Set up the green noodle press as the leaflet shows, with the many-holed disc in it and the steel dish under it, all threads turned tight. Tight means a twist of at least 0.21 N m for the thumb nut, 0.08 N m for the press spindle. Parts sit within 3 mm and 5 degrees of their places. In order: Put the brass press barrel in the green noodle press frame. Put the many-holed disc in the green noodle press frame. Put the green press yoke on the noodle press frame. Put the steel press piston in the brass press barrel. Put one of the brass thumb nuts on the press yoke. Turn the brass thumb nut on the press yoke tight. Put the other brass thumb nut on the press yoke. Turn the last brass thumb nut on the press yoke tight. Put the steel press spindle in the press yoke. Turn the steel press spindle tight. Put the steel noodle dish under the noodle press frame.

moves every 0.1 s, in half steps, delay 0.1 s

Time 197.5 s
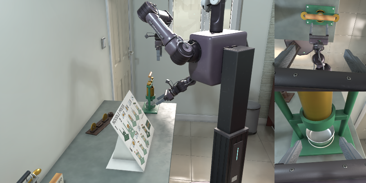C521 R534688689419557514517500599084e648603711 L534608689500600500520500598110e513525616

R586436482500500500521
R577434485e592470500
R558444488502500501518e580482493
R538462492
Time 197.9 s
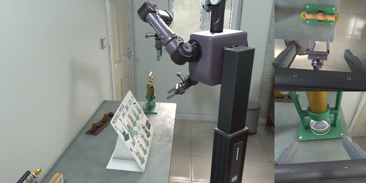C521 R552674686419557514518500598110e668596712 L535608689500600500520500598110e513526616

R518478494500500500500
hold
hold
hold
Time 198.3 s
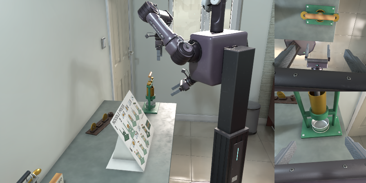C521 R556670685419557514517500598110e671595711 L534608689500600500520500598110e513526616

hold
hold
hold
hold
